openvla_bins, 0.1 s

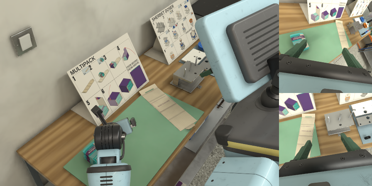R 324 -112 1299, -47 26 84, 63 -57 53, 90. L -78 120 976, 4 -2 100, 93 -37 -4, 110. Base. Camera 1017, 0 -73 -68

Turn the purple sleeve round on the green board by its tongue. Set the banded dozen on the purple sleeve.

123 146 125 119 136 127 195 122 135 137 116 120 121 255 128 128 128
